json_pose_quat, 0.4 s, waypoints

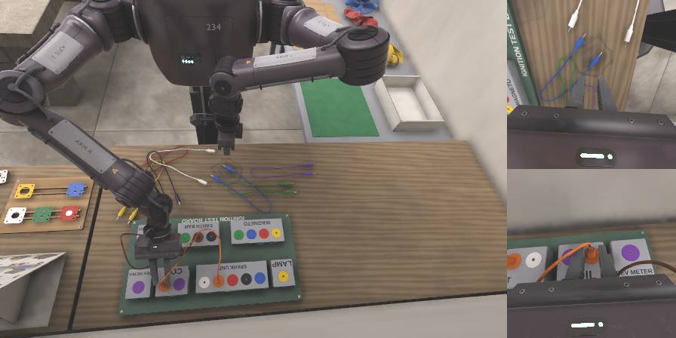R 661 -135 942, 77 -1 -64, -1 -100 0, 21. L 294 58 1017, 0 0 -100, -100 9 0, 18. Base. Camera 769 37 1722, -49 12 -87, 9 99 9
{"right": {"position": [0.661, -0.135, 0.942], "rotation": [0.001, 0.907, -0.005, 0.422], "gripper": 0.021}, "left": {"position": [0.294, 0.058, 1.017], "rotation": [0.001, 0.675, -0.738, 0.000], "gripper": 0.018}, "base": [0.000, 0.000, 0.000]}

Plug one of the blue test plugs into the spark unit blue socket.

{"right": {"position": [0.634, -0.136, 0.987], "rotation": [-0.008, 0.910, 0.010, 0.414]}, "left": {"position": [0.376, 0.110, 0.978], "rotation": [0.001, 0.515, -0.857, 0.001]}}
